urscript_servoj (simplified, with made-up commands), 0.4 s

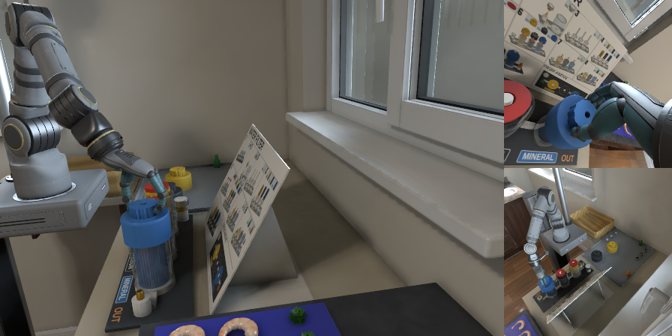R joints 29 14 -29 114 54 32 -74, 364 -327 183, 0 0 -100, 92 -40 0, 46, tips 11 10 104, 18 68 106, 4 69 105. Torso joints 562. Base. Camera 484 -1009 449, 12 95 -29, 99 -14 -5
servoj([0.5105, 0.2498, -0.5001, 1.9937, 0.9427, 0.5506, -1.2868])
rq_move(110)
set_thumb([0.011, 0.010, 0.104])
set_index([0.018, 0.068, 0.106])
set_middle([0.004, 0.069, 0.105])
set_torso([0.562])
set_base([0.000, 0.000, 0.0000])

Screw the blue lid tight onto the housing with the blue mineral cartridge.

servoj([-0.2050, 0.3312, -1.0760, 2.0668, 0.3272, 0.3058, 0.0483])
rq_move(156)
set_thumb([0.017, 0.039, 0.098])
set_index([0.017, 0.051, 0.103])
set_middle([0.005, 0.058, 0.103])
